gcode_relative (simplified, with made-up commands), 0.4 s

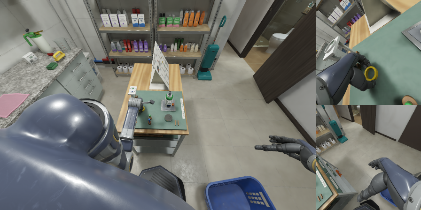R 436 -262 300, 17 57 -80, 79 -57 -23, 96, tips 15 -12 123, 21 106 124, 4 106 125, -13 107 122, -28 104 102. L 440 404 36, 0 0 -100, -77 -64 0, 44, tips 15 -15 124, 24 -74 125, 6 -74 125, -10 -40 64, -21 -39 58. Head 32 53. Camera 102 32 727, 50 32 -80, 53 -85 -1

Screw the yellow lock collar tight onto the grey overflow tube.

T2 G91 G1 X2.8 Y-3.6 Z9.4 A0.1 B0.1 C1.0 S28.0
T2 M100 (thumb) 1.0 -7.6 -2.3
T2 M100 (index) -0.2 5.1 -0.6
T2 M100 (middle) 0.0 5.0 -0.8
T2 M100 (ring) 0.1 0.1 -2.4
T2 M100 (little) 1.0 -1.1 -2.5
